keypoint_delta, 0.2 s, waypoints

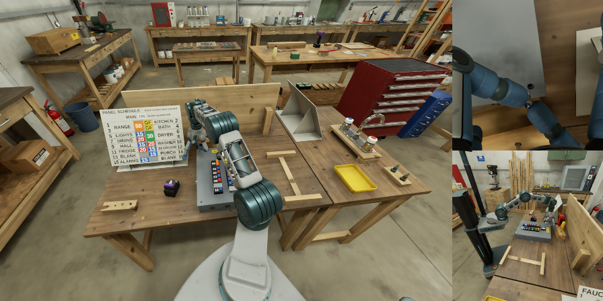R -151 665 720, 0 100 -1, -68 0 74, 6, tips 0 -13 127, 103 0 153, 0 13 127, -102 0 154. Base. Head -38 43. Camera 754, 0 68 73, 100 0 0

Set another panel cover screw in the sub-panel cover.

R497508505498500507507500498t500501499i500500500m500497498r500500500 B500500500
